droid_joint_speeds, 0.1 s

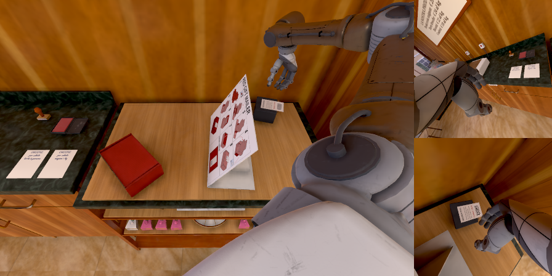R joints 54 93 -72 80 92 -77 104, 508 -723 252, 5 43 -90, -24 -87 -43, 39, tips 14 23 134, 25 78 135, 6 79 136, -11 79 131. L joints 6 88 -1 132 53 -63 57, 562 449 402, 21 1 -98, -97 -8 -21, 50, tips 13 -18 134, 25 -84 135, 7 -84 135, -11 -84 131. Torso joints 916. Base. Head -38 49. Camera 116 -49 724, 52 -40 -76, -61 -79 0

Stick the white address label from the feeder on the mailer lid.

[0.09, -0.10, -0.42, -0.29, 0.17, 0.26, 0.88, 0.62, 0.000, 0.000, 0.000, 0.000, 0.000, 0.000, 0.000, 0.000, 0.000, 0.000, 0.000, 0.000, 0.05, -0.01, -0.07, 0.00, -0.06, -0.07, 0.09, 0.52, 0.000, 0.000, 0.000, 0.000, 0.000, 0.000, 0.000, 0.000, 0.000, 0.000, 0.000, 0.000, -0.002, 0.000, 0.000, 0.00, 0.00, 0.00]
